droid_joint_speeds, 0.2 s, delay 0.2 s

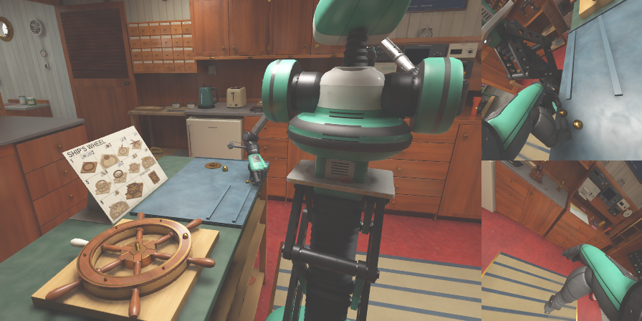R joints 92 0 -46 61 36 -101 40, 596 14 471, 0 0 -100, 100 0 0, 96, tips 15 -12 123, 21 106 124, 4 106 125, -13 107 122, -28 104 102. L joints 99 1 142 99 56 65 -33, 228 389 12, 0 0 -100, 75 66 0, 14, tips 17 -27 107, 18 -67 108, 7 -44 74, -10 -40 66, -21 -39 59. Torso joints 371. Base. Camera -876 -70 558, 85 40 -34, 42 -91 -2

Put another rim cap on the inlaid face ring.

[0.00, -0.01, 0.00, -0.01, 0.00, 0.00, 0.00, 0.00, 0.000, 0.000, 0.000, 0.000, 0.000, 0.000, 0.000, 0.000, 0.000, 0.000, 0.000, 0.000, 0.000, 0.000, 0.000, -0.01, 0.01, 0.00, -0.01, 0.00, 0.00, 0.00, 0.86, 0.000, -0.005, -0.004, -0.002, 0.005, 0.002, 0.000, 0.000, 0.000, 0.000, 0.000, 0.000, 0.000, 0.000, 0.000, 0.000, 0.000, 0.000, 0.00]
